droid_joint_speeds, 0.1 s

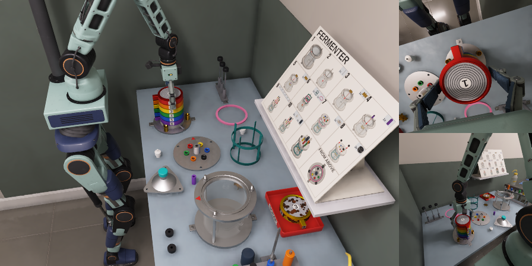R joints 14 26 29 134 -30 26 40, 363 66 133, 0 -1 -100, 1 100 -1, 123. Torso joints 430. Base. Camera 235 -1204 1065, 15 73 -67, 98 -20 0

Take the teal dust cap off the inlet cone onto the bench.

[0.42, -0.30, 0.46, -0.01, 0.28, 0.33, -0.25, 0.11, -0.003, 0.000, 0.000, 0.00]
